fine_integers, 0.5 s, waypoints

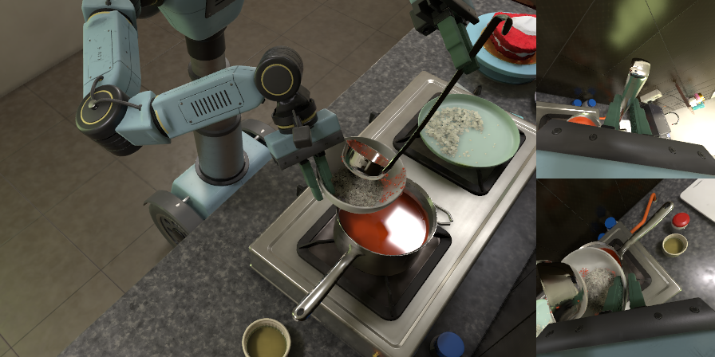R 598 -295 289, 55 -11 -83, -42 -89 -17, 11. L 692 -122 500, 76 -59 -27, -34 -71 61, 16. Camera 826 -694 939, -39 44 -81, 76 65 -1
59820,-29490,28899,-28806,7248,-9132,1136,69237,-12204,50015,20390,271,12002,1647

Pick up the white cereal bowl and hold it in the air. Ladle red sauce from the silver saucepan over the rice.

58919,-30139,29068,-28703,7261,-9160,33,66299,-16678,54001,20894,-3020,14823,120
